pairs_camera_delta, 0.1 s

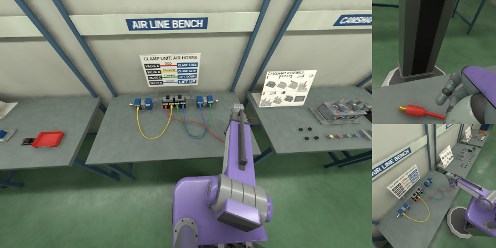R 347 112 895, 37 63 69, -62 72 -32, 13, tips 17 25 104, 17 70 105, 6 36 87, -9 32 79, -18 32 70. Base. Camera 855, 0 -57 -82

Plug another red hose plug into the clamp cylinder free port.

position x=+17 y=+15 z=+3 rotation rx=-5.1 ry=-3.6 rz=-6.5 grip=-1 thumb thumb_x=+0 thumb_y=+1 thumb_z=+1 index index_x=+0 index_y=+0 index_z=-1 middle middle_x=+0 middle_y=+0 middle_z=+0 ring ring_x=+0 ring_y=+0 ring_z=-1 little little_x=+0 little_y=+0 little_z=+0 | base forward=+0 left=+0 turn_left=+0.0
